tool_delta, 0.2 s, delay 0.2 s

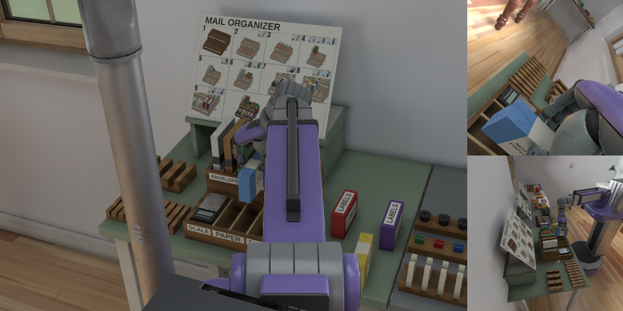R -11 821 1233, 7 99 12, -91 1 41, 25, tips 16 27 121, 24 67 123, 7 66 123, -8 29 64, -17 31 57. Base. Camera 1822, -4 54 84, 100 7 0

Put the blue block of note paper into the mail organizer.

R517522570499500499485t502524491i499489497m499488495r500500499l501500501 B500500500
